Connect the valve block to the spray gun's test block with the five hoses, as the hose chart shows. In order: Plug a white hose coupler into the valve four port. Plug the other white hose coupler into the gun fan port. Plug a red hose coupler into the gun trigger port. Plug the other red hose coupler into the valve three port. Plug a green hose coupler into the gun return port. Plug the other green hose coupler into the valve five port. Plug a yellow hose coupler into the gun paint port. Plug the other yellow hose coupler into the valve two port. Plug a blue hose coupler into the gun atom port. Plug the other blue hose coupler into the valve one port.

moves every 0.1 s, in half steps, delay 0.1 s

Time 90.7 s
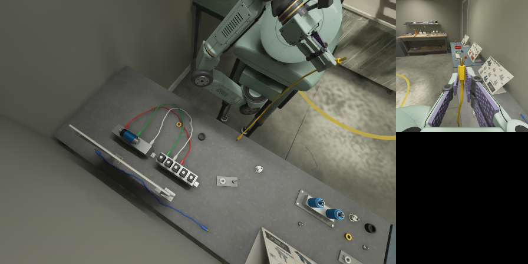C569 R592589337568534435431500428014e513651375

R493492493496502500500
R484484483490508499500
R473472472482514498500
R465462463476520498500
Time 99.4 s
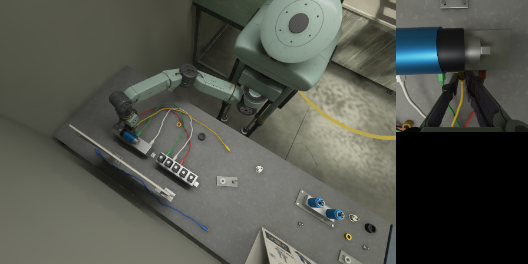C569 R427727342495600493418500557015e498690400

hold
hold
hold
hold
R502494502
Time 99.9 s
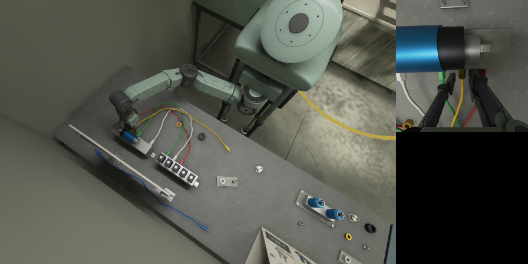C569 R427727342495600493418500557028e498690401

R504478504
R516462505500498504500
R537452505501492510500
R560456499502486518500
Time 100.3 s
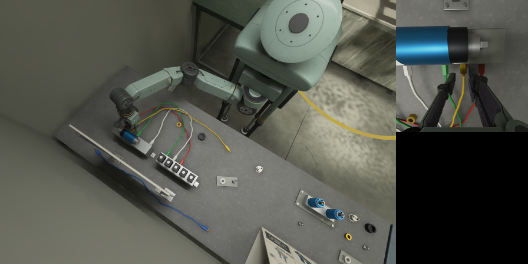C569 R430722343493600493417498556028e499688402

R578472491502482524500
R589486486502480528500e534500573
R593490484500478528500
R599490481500476524500
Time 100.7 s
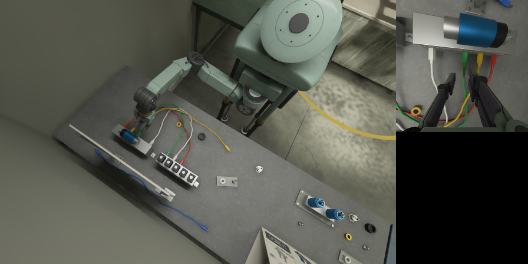C569 R446716341475597493413481545028e506685416

R603492481500472518500
R605494481501472514500
R607496481501472508500
R609496479502470502500
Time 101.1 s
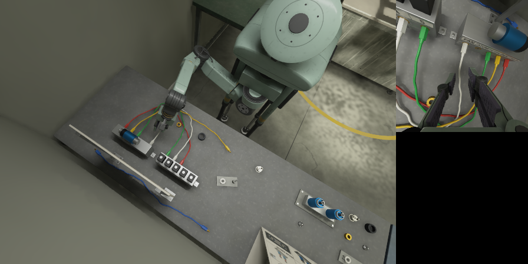C569 R468715337463592488409468527028e513685427

R607498481504470498500
R605500481508470495500
R609500480507470491500
R609500479507470489500
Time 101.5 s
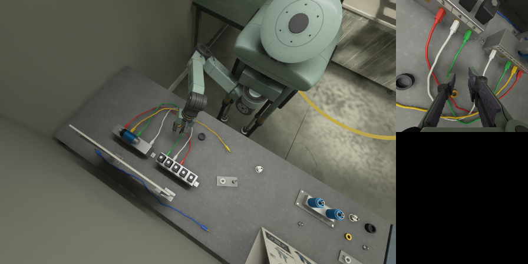C569 R490714333467593484406467506028e515684430

R609500480509470489500
R609500480509470487500
R609500480509470485500
R609500480509470483500
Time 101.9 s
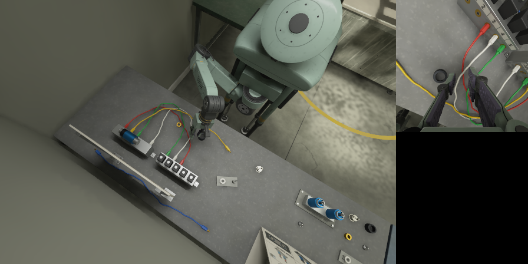C569 R513714329477596483405474484028e513681426

R609498480508470481500
R611498478508472479500
R611498478508472477500
R603504481508472479500
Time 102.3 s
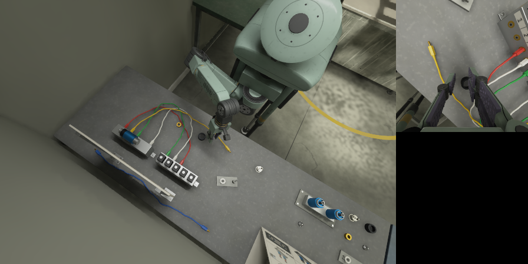C569 R536714325492599486408487463028e509678416

R593510484508472481500
R571520488507476485500
R545526492503480492500
R522522494502486496500
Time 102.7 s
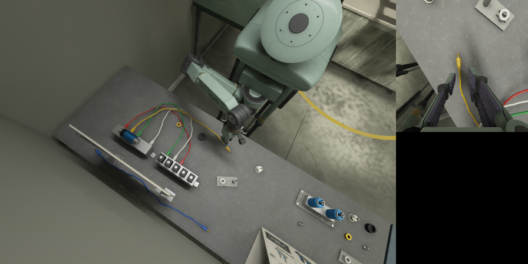C569 R553717322504599491415499447028e504675404

R508510497
hold
hold
hold
R500506500
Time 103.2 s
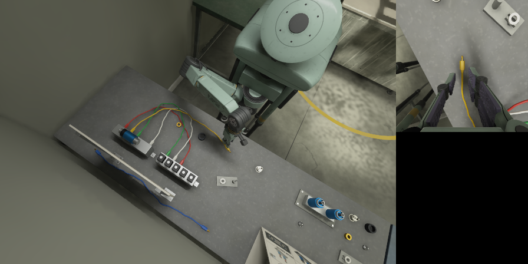C569 R555719322506599492418500443028e503676401

R500518500e500520502
R500534500e500536500
R500542500e500546500
R500540500e500542500
